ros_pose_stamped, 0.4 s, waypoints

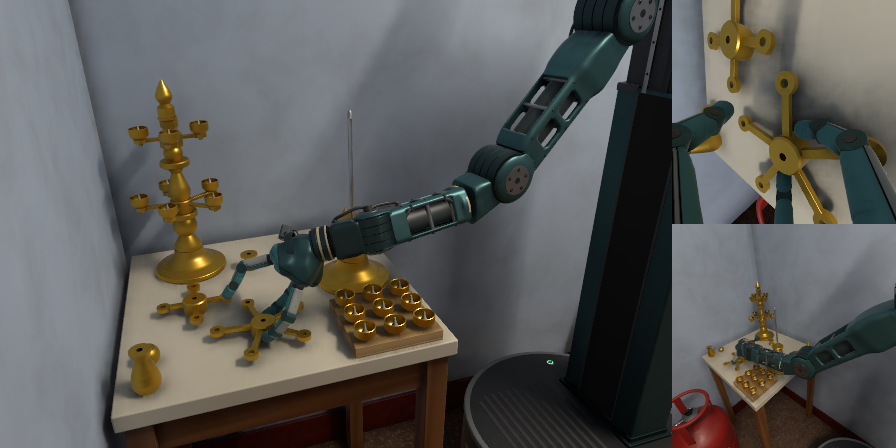R 752 39 748, 61 -6 -79, -72 36 -59, 77, tips 0 -65 153, 19 11 153, -46 27 153. Base. Camera 826 812 1252, -24 -88 -41, -96 28 -3
pose: {position: {x: 0.7518, y: 0.0391, z: 0.7484}, orientation: {x: -0.527, y: 0.786, z: -0.207, w: 0.248}}
gripper: {position: 0.0772}
thumb: {thumb_x: 0.0000, thumb_y: -0.0655, thumb_z: 0.1525}
index: {index_x: 0.0188, index_y: 0.0109, index_z: 0.1527}
middle: {middle_x: -0.0463, middle_y: 0.0268, middle_z: 0.1527}
base: {forward: 0.0000, left: 0.0000, turn_left: 0.000}

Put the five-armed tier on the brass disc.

pose: {position: {x: 0.7519, y: 0.0391, z: 0.7477}, orientation: {x: -0.527, y: 0.786, z: -0.208, w: 0.248}}
gripper: {position: 0.0646}
thumb: {thumb_x: 0.0000, thumb_y: -0.0657, thumb_z: 0.1525}
index: {index_x: 0.0118, index_y: 0.0069, index_z: 0.1538}
middle: {middle_x: -0.0363, middle_y: 0.0217, middle_z: 0.1527}
base: {forward: 0.0001, left: 0.0000, turn_left: 0.000}
